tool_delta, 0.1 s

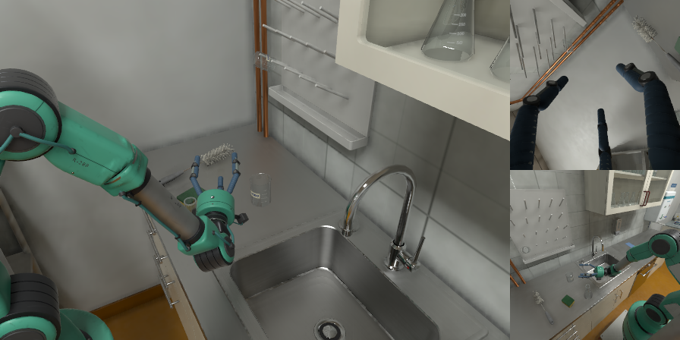R -129 613 956, -3 -20 98, 5 98 20, 107. Camera 844, -2 55 83, 100 3 0

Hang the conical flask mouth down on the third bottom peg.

R483532440484497473500
